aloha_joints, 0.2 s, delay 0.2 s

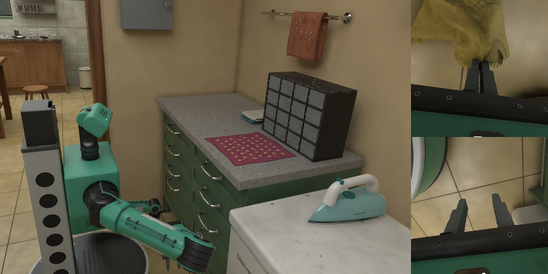R joints 87 54 -125 134 -119 66 1, 354 -232 380, 0 0 -100, 100 -7 0, 40. L joints -8 14 -6 98 13 -87 7, 403 304 144, 1 0 -100, 0 -100 0, 4. Torso joints 215. Base. Camera 4 -1299 1485, 38 85 -38, 92 -39 5
[-0.145, 0.247, -0.099, 1.702, 0.225, -1.519, 0.127, 0.03, 1.520, 0.940, -2.176, 2.337, -2.072, 1.147, 0.011, 0.37, 0.215, 0.000, 0.000, 0.000]

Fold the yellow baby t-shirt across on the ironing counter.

[-0.204, 0.283, -0.059, 1.911, 0.265, -1.676, 0.147, 0.01, 1.519, 0.940, -2.176, 2.337, -2.072, 1.147, 0.011, 0.37, 0.215, 0.000, 0.000, 0.000]
